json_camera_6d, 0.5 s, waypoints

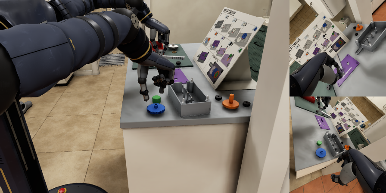R 27 -11 642, 5 89 45, 73 -34 59, 27, tips 15 17 124, 15 75 125, 6 43 74, -10 41 66, -21 39 59. L 68 -200 1001, 6 89 46, -98 -3 18, 3, tips 15 -35 124, 16 -61 126, 7 -45 63, -10 -43 56, -22 -42 51. Base. Camera 1286, -4 -89 -45
{"right": {"position": [0.027, -0.011, 0.642], "rotation": [-0.680, -0.301, 0.669, 0.732, -0.335, 0.593], "gripper": 0.027, "thumb": [0.015, 0.017, 0.124], "index": [0.015, 0.075, 0.125], "middle": [0.006, 0.043, 0.074], "ring": [-0.010, 0.041, 0.066], "little": [-0.021, 0.039, 0.059]}, "left": {"position": [0.068, -0.200, 1.001], "rotation": [-0.174, 0.459, -0.871, -0.983, -0.031, 0.180], "gripper": 0.003, "thumb": [0.015, -0.035, 0.124], "index": [0.016, -0.061, 0.126], "middle": [0.007, -0.045, 0.063], "ring": [-0.010, -0.043, 0.056], "little": [-0.022, -0.042, 0.051]}, "base": [0.000, 0.000, 0.000]}

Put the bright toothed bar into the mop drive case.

{"right": {"position": [0.027, -0.011, 0.642], "rotation": [-0.680, -0.302, 0.668, 0.732, -0.335, 0.593], "gripper": 0.027, "thumb": [0.015, 0.018, 0.124], "index": [0.015, 0.075, 0.125], "middle": [0.006, 0.043, 0.073], "ring": [-0.010, 0.041, 0.066], "little": [-0.021, 0.038, 0.059]}, "left": {"position": [0.118, -0.166, 0.931], "rotation": [-0.857, 0.262, -0.444, -0.512, -0.340, 0.789], "gripper": 0.000, "thumb": [0.020, -0.068, 0.107], "index": [0.022, -0.026, 0.108], "middle": [0.007, -0.045, 0.063], "ring": [-0.010, -0.043, 0.056], "little": [-0.022, -0.042, 0.050]}, "base": [0.000, 0.000, 0.001]}
